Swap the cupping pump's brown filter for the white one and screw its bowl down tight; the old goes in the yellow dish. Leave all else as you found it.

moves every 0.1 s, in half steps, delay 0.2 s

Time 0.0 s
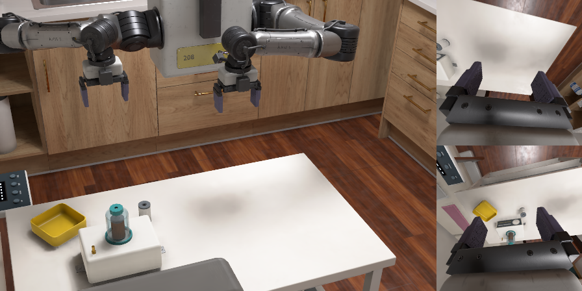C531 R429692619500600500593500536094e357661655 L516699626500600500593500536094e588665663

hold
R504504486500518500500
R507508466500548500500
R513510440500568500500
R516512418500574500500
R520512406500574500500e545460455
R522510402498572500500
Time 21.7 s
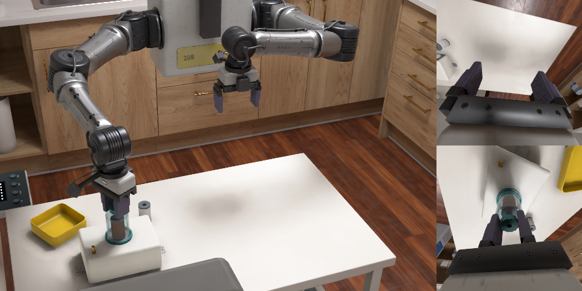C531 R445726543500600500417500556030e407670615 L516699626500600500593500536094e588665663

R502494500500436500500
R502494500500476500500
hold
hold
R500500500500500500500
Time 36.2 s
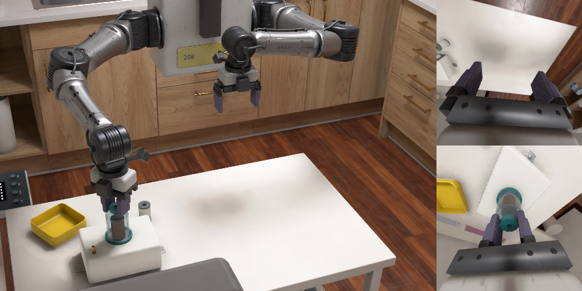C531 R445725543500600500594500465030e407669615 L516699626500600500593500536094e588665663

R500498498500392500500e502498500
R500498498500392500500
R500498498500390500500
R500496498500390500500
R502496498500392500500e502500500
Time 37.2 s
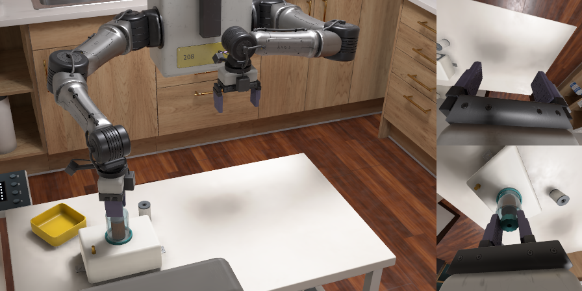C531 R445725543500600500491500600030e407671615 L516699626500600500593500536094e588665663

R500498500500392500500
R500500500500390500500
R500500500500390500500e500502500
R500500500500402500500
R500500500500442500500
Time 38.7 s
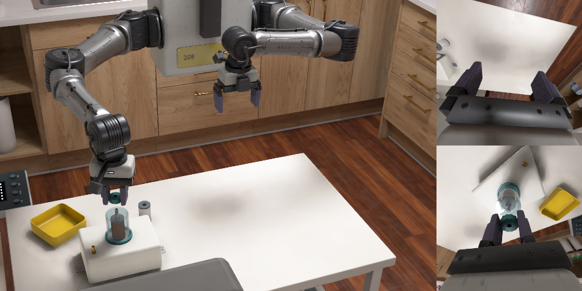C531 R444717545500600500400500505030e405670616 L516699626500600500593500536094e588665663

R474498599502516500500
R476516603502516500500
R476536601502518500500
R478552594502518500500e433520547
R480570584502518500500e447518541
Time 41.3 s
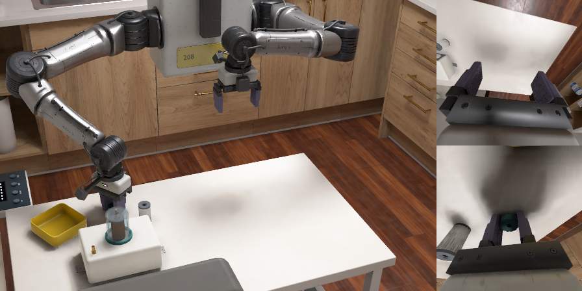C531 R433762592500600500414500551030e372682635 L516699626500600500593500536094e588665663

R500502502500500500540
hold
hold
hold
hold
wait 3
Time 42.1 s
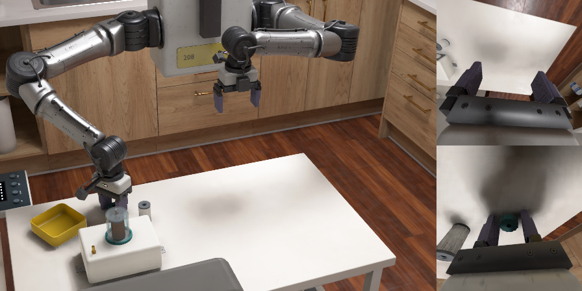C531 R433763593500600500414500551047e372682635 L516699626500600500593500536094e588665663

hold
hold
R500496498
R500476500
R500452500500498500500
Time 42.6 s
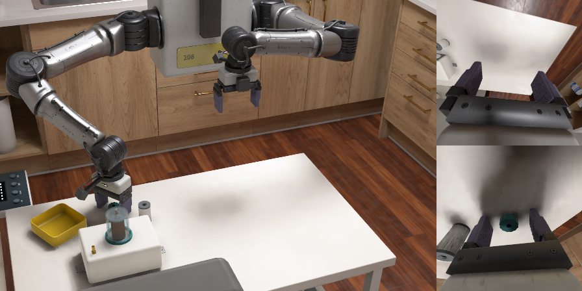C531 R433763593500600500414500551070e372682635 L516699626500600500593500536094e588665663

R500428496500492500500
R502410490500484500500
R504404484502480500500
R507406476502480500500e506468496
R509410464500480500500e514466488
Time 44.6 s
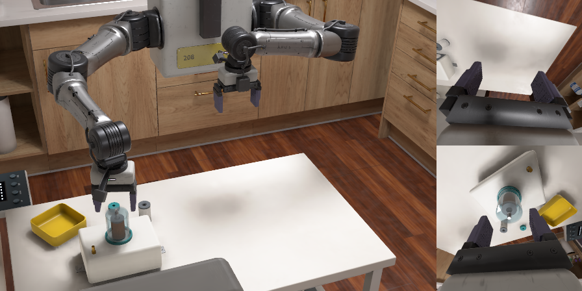C531 R445724543500600500400500494070e407671615 L516699626500600500593500536094e588665663

R500532500
hold
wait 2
R500500500500500500479
hold
hold
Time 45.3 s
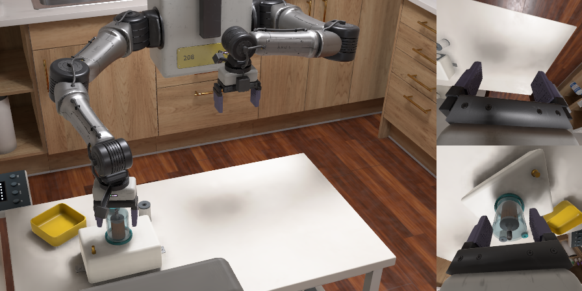C531 R445734543500600500400500494070e407677615 L516699626500600500593500536094e588665663

hold
hold
hold
hold
R500486500500500500496
R500466500e498476502
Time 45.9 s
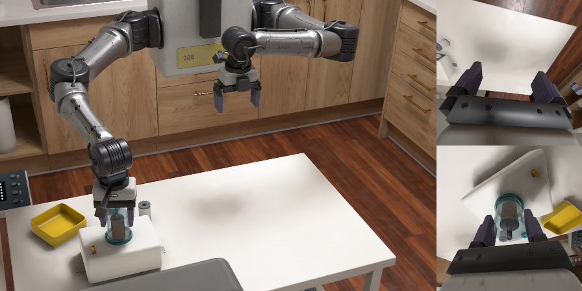C531 R445734543500600500400500494053e407677615 L516699626500600500593500536094e588665663

R498442500
R498426500
R500420500
R500418500
R504426502
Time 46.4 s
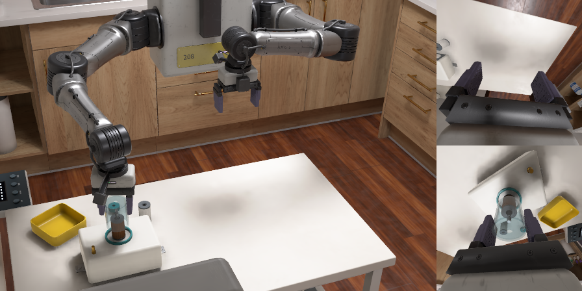C531 R445723543500600500400500494053e406671615 L516699626500600500593500536094e588665663

R512438508
R524458519e500472504
R539478531
R553502543
R565524553
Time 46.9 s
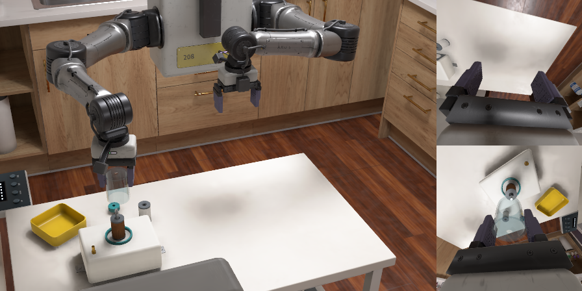C531 R447705545500600500400500494053e407663616 L516699626500600500593500536094e588665663

R569544557
R567554557e504514496
R563562551
R559570547
R553578543
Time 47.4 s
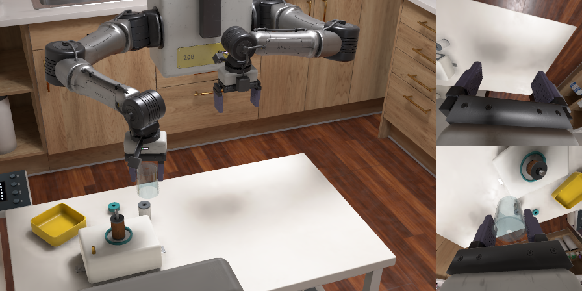C531 R464712559500600500400500494053e406664616 L516699626500600500593500536094e588665663

R547582539
R539586533e522532492
R531590525
R520580516
R510564508
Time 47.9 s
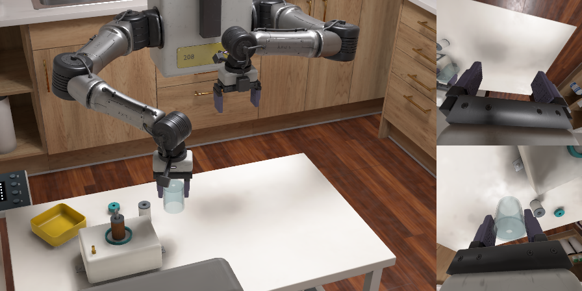C531 R478733570500600500400500494053e410673614 L516699626500600500593500536094e588665663

R504538502
hold
R500500500
hold
hold
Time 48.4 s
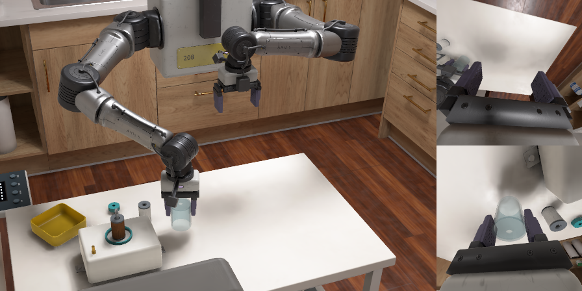C531 R481748572500600500400500494053e413680613 L516699626500600500593500536094e588665663

R500508500
R500522500
R500528500
R500522500
R498512500
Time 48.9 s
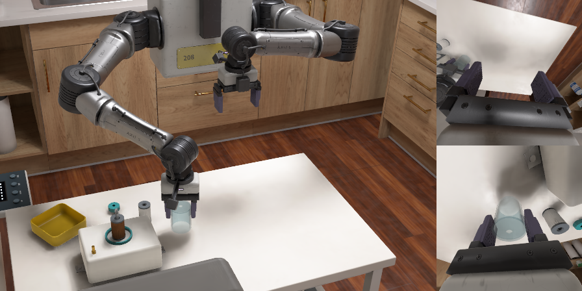C531 R481750572500600500400500494053e414681613 L516699626500600500593500536094e588665663

hold
hold
R500502500500500500517
hold
hold
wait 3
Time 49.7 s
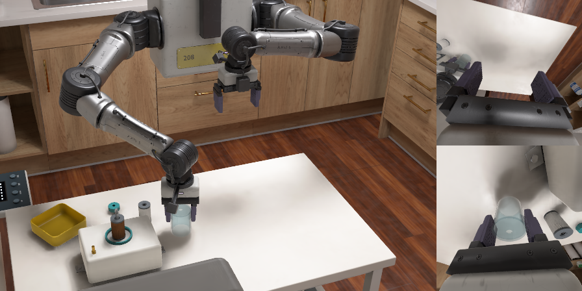C531 R481752572500600500400500494053e414682613 L516699626500600500593500536094e588665663

hold
R500478500
R500444500e494464500
R494414494
R486402486
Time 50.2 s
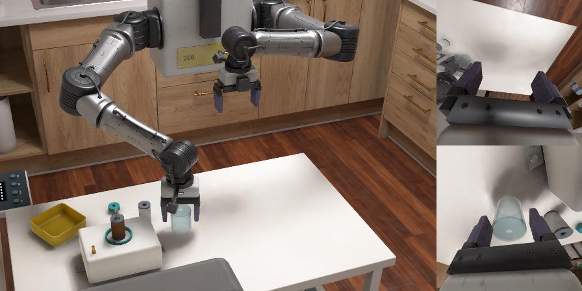C531 R480751572500600500400500494070e414682613 L516699626500600500593500536094e588665663

R471404477
R455406465
R441418453
R431432443e482468508
R425450438
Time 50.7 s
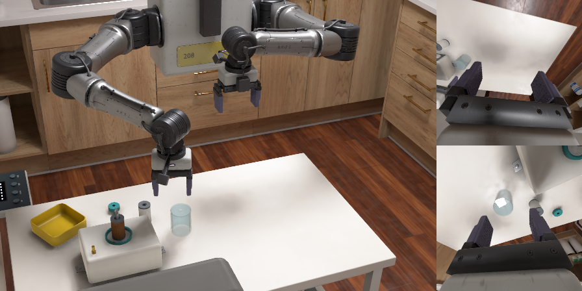C531 R475727567500600500400500494070e408670615 L516699626500600500593500536094e588665663

R421462434
R421480436
R423498438
R439520451
R461538467
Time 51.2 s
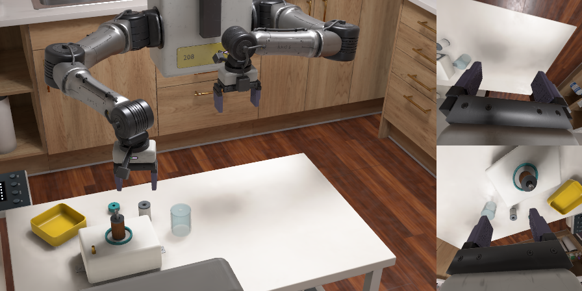C531 R454714551500600500400500494070e405666616 L516699626500600500593500536094e588665663

R482550482e506516498
R494556494
R500556500
R502556500
R502550500
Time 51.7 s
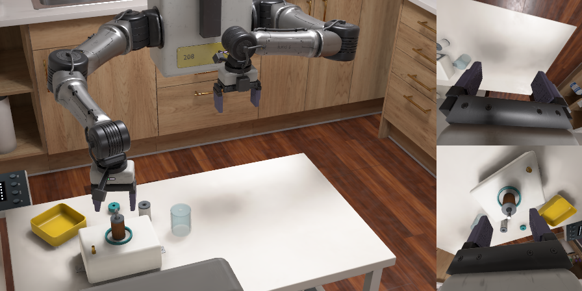C531 R445723543500600500400500494070e407671615 L516699626500600500593500536094e588665663

R500546500
R500532500
R500514500
hold
hold
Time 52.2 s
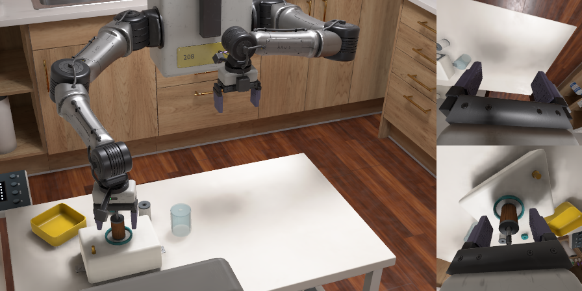C531 R445736543500600500400500494070e408677615 L516699626500600500593500536094e588665663

R500500500500500500460
R500500500500500500460
R500500500500500500460
hold
R500500500500500500464
hold
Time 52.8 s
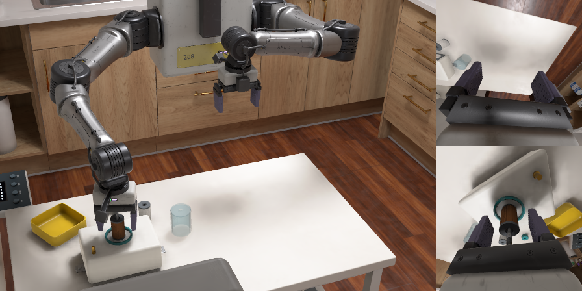C531 R445736543500600500400500494062e408677615 L516699626500600500593500536094e588665663

hold
hold
hold
hold
R500494500500500500495
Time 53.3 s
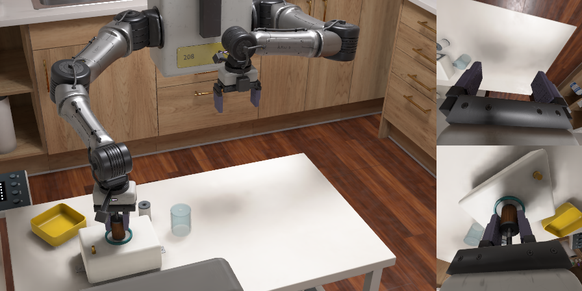C531 R445736543500600500400500494031e408677615 L516699626500600500593500536094e588665663

R500472500
R500446500
R500426498
R500416500e498454502
R500408500
R498412500
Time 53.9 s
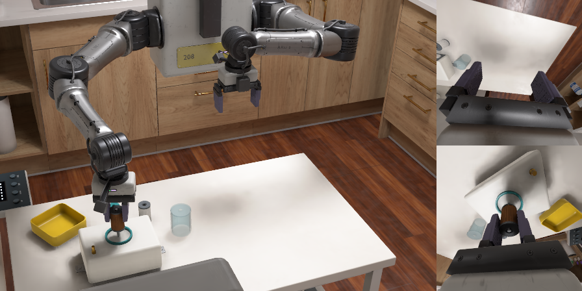C531 R445728543500600500400500494030e407674615 L516699626500600500593500536094e588665663

R488434504
R474460515
R451498531
R433516543
R419532552
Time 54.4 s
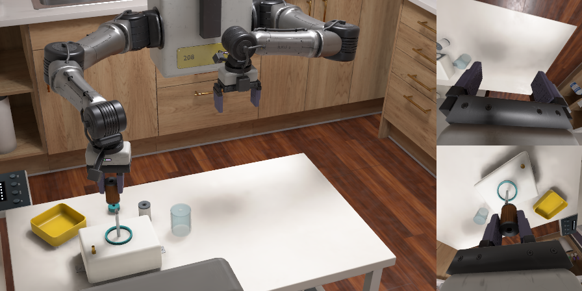C531 R442709544500600500400500494030e404665617 L516699626500600500593500536094e588665663

R417540554e411516548
R417550554e417518552
R419554552e427522550
R421560550e435524549
R425566546e443520549
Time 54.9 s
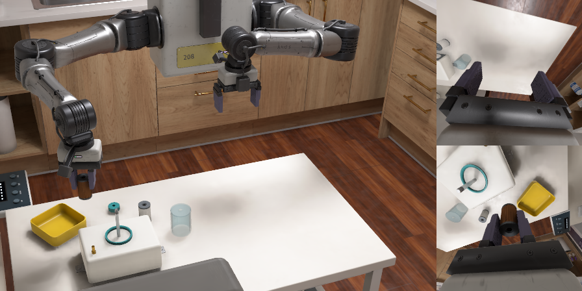C531 R422718558500600499400500494030e381669628 L516699626500600500593500536094e588665663

R433572541e451526545
R443574537e463524539
R461564527
R478550512
R492526504
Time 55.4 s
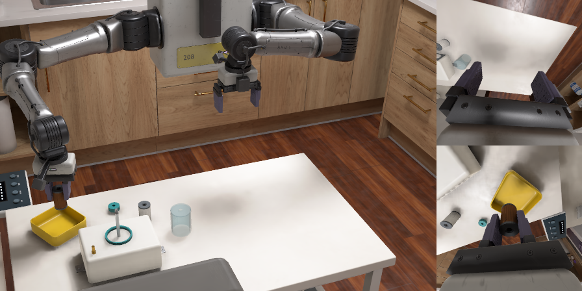C531 R403736570500600500400500494030e366675641 L516699626500600500593500536094e588665663

R498508500
hold
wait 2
R500502500
R500518500
R500536500
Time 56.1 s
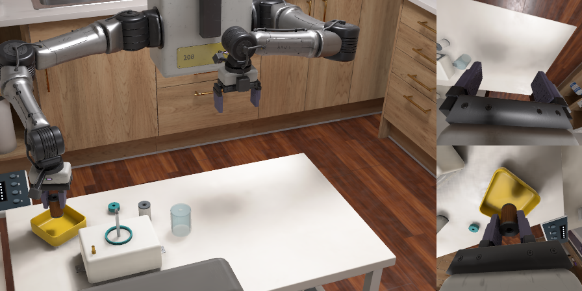C531 R400743571500600500400500494030e365677643 L516699626500600500593500536094e588665663

R502546500
R502544500
R500534500
R498522500
hold
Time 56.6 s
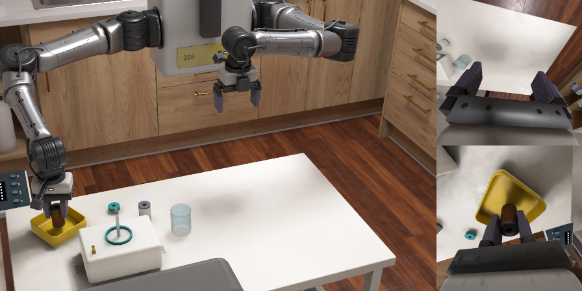C531 R400752571500600500400500494030e366679641 L516699626500600500593500536094e588665663

hold
hold
R500502502500500500520
hold
hold
hold
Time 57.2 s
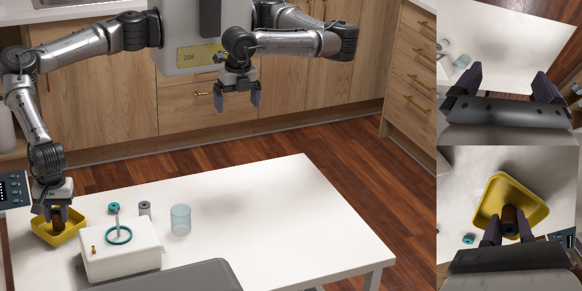C531 R400754571500600500400500494030e367680641 L516699626500600500593500536094e588665663

hold
hold
R500482500
R500452500
R506432500
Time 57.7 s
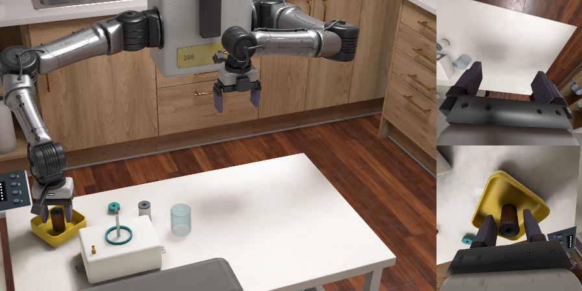C531 R400754572500600500400500494050e367680641 L516699626500600500593500536094e588665663

R516430502
R538438507e504478496 Le500498500
R564446513
R584458516
R596472518
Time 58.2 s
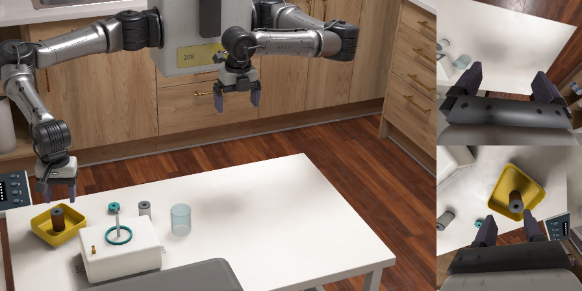C531 R406737573500600499400500494050e365676642 L516699626500600500593500536094e588665663

R602484520
R604496520
R604506520e547490459
R602514520
R598522520
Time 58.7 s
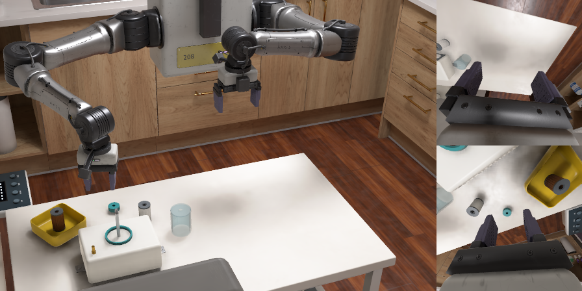C531 R432732578500600500400500494050e373674635 L516699626500600500593500536094e588665663

R590536518
R570544514
R542544509
R518534504
hold
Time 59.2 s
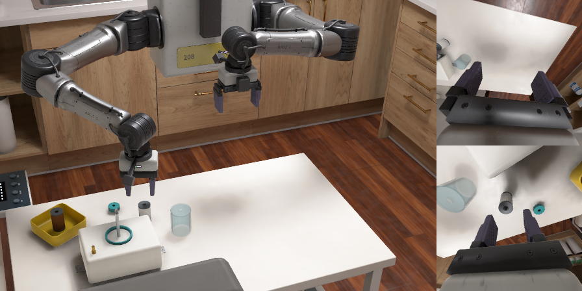C531 R455741582500600500400500494050e386675624 L516699626500600500593500536094e588665663

hold
R500498500
hold
R500504498
R496512494
R496524494
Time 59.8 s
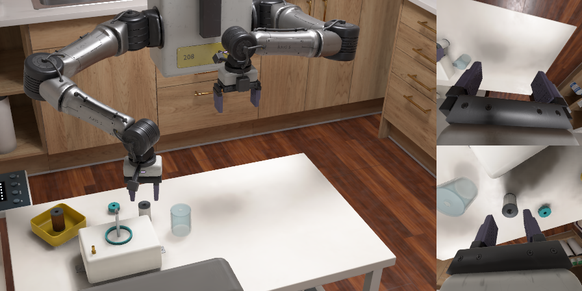C531 R456744582500600500400500494050e388677623 L516699626500600500593500536094e588665663

R498540498
R500546500e508512496
R500542500
R500526500
R500512500
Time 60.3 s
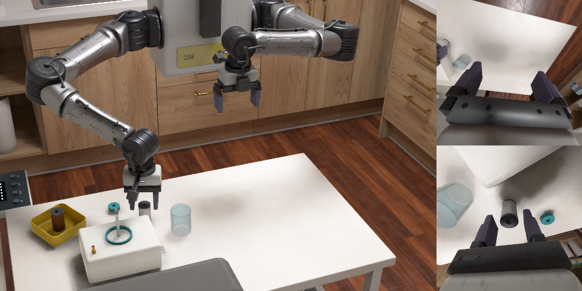C531 R456752582500600500400500494050e390680622 L516699626500600500593500536094e588665663

hold
R500500500
hold
R500500500500500500476
hold
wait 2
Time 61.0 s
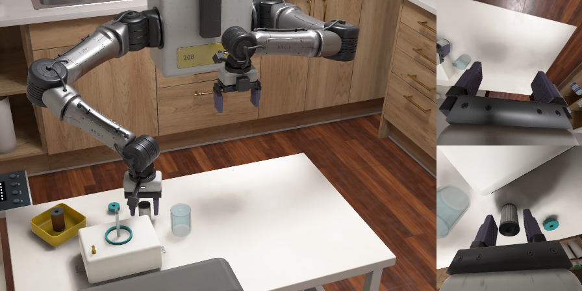C531 R456755582500600500400500494050e390681622 L516699626500600500593500536094e588665663

hold
hold
R500490500
R500470500
R498446498
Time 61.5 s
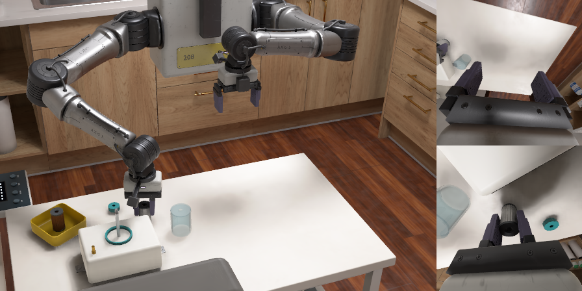C531 R456755582500600500400500494030e390681622 L516699626500600500593500536094e588665663

R498422496
R498408492
R496404486e498458502
R493404476
R491406468
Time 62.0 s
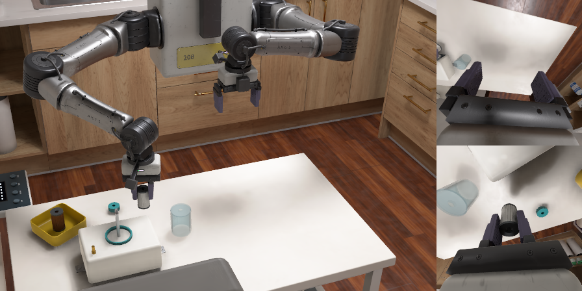C531 R455739581500600500400500494030e388675623 L516699626500600500593500536094e588665663

R489412458
R487418448
R483428436
R478440426e534474485
R478458418e544478481
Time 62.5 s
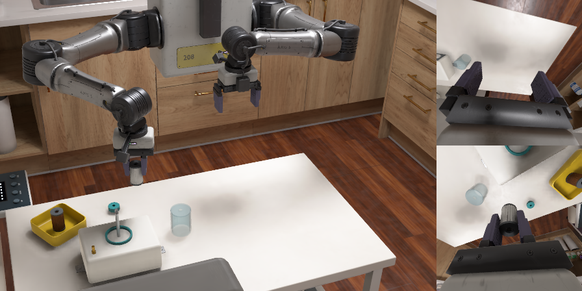C531 R453715571500600500400500494030e390666623 L516699626500600500593500536094e588665663

R476476414
R478500422
R481520434
R487534452
R491540470
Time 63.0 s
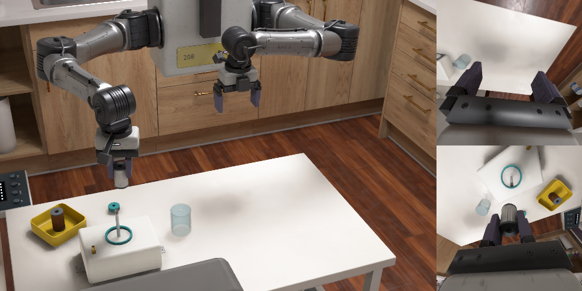C531 R447705550501600500400501494030e401663618 L516699626500600500593500536094e588665663

R496534486
R498518496500500500500
hold
hold
R502514500
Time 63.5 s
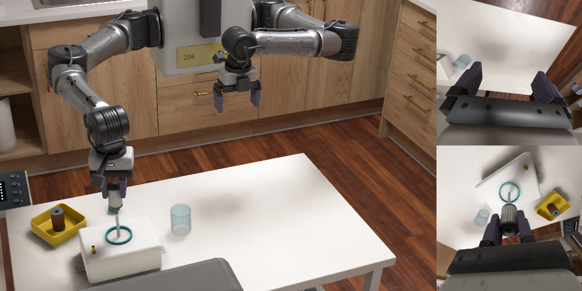C531 R445713543500600500400500494030e407667615 L516699626500600500593500536094e588665663

R500528502
R500536502
R500540500
R500554500e502518498
R500572502
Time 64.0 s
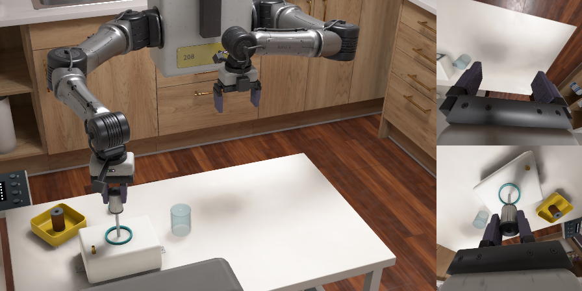C531 R445717543500600500400500494030e406669615 L516699626500600500593500536094e588665663

R500578502
R500574502
R500558502
R500542502
R500524502
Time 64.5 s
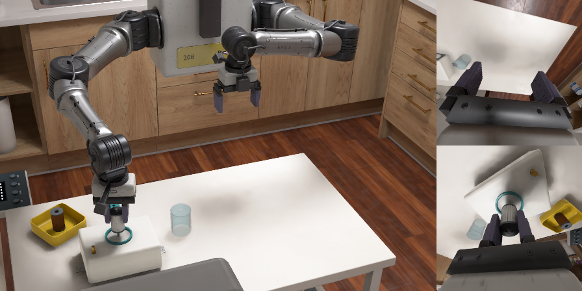C531 R445732543500600500400500494030e407676615 L516699626500600500593500536094e588665663

R500514502
hold
hold
R500500502
hold
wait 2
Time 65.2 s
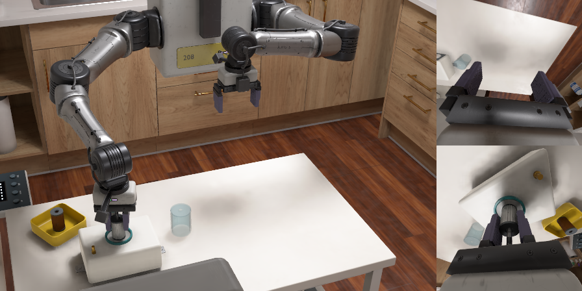C531 R445737543500600500400500494030e407678615 L516699626500600500593500536094e588665663

R502502500500500500540
hold
hold
hold
hold
R498498500
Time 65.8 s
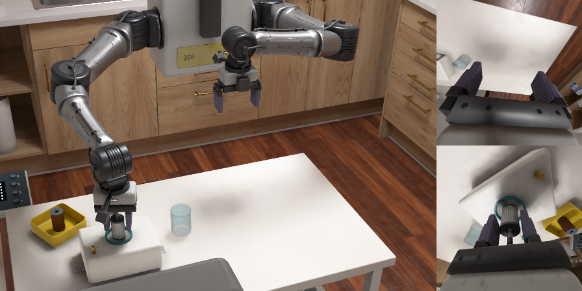C531 R445737543500600500400500494045e407678615 L516699626500600500593500536094e588665663

hold
hold
R500492500
R500474500
R500450500
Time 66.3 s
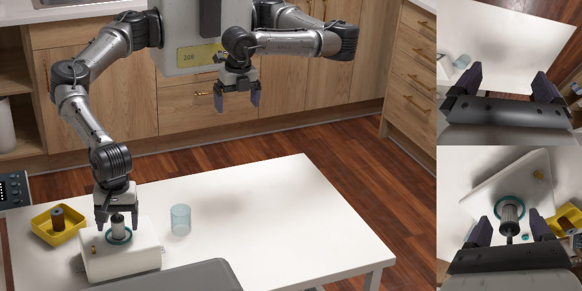C531 R445736543500600500400500494070e407678615 L516699626500600500593500536094e588665663

R500428500
R502422502
R508438508
R522460518502500502500e500472504
R541474533
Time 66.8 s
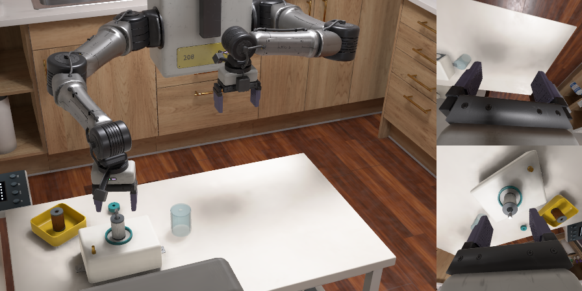C531 R445721544500600500400500494070e406672615 L516699626500600500593500536094e588665663

R557486547
R567502557
R573516558
R573528558
R569538557e512508496
